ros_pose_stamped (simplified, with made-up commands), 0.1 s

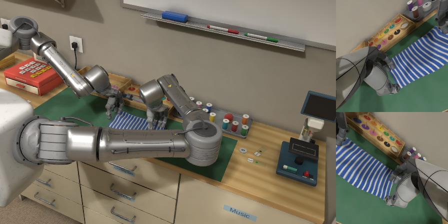R 566 -296 62, -12 0 -99, 99 0 -12, 45, tips 14 20 134, 25 81 135, 6 81 135, -11 82 131. L 567 -100 62, -11 0 -99, -99 1 11, 45, tips 14 -20 134, 25 -81 135, 6 -81 135, -11 -82 131. Base. Camera -387 -719 851, 77 30 -56, 40 -91 7
right_pose: {position: {x: 0.5664, y: -0.2963, z: 0.0618}, orientation: {x: -0.705, y: -0.707, z: 0.041, w: 0.041}}
right_gripper: {position: 0.0450}
right_thumb: {thumb_x: 0.0136, thumb_y: 0.0201, thumb_z: 0.1338}
right_index: {index_x: 0.0247, index_y: 0.0813, index_z: 0.1350}
right_middle: {middle_x: 0.0062, middle_y: 0.0814, middle_z: 0.1353}
right_ring: {ring_x: -0.0115, ring_y: 0.0819, ring_z: 0.1314}
left_pose: {position: {x: 0.5670, y: -0.1002, z: 0.0621}, orientation: {x: 0.703, y: -0.709, z: -0.041, w: 0.040}}
left_gripper: {position: 0.0450}
left_thumb: {thumb_x: 0.0136, thumb_y: -0.0200, thumb_z: 0.1339}
left_index: {index_x: 0.0249, index_y: -0.0809, index_z: 0.1350}
left_middle: {middle_x: 0.0065, middle_y: -0.0813, middle_z: 0.1348}
left_ring: {ring_x: -0.0115, ring_y: -0.0816, ring_z: 0.1311}
base: {forward: 0.0000, left: 0.0000, turn_left: 0.000}

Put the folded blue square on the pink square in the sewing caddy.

right_pose: {position: {x: 0.5985, y: -0.2942, z: 0.0621}, orientation: {x: -0.702, y: -0.712, z: 0.023, w: 0.023}}
right_gripper: {position: 0.0452}
right_thumb: {thumb_x: 0.0134, thumb_y: 0.0201, thumb_z: 0.1337}
right_index: {index_x: 0.0247, index_y: 0.0815, index_z: 0.1350}
right_middle: {middle_x: 0.0070, middle_y: 0.0806, middle_z: 0.1360}
left_pose: {position: {x: 0.5993, y: -0.0994, z: 0.0624}, orientation: {x: 0.694, y: -0.719, z: -0.025, w: 0.023}}
left_thumb: {thumb_x: 0.0135, thumb_y: -0.0193, thumb_z: 0.1343}
left_index: {index_x: 0.0249, index_y: -0.0810, index_z: 0.1350}
left_middle: {middle_x: 0.0065, middle_y: -0.0815, middle_z: 0.1348}
left_ring: {ring_x: -0.0114, ring_y: -0.0814, ring_z: 0.1313}
base: {forward: 0.0001, left: -0.0003, turn_left: 0.000}
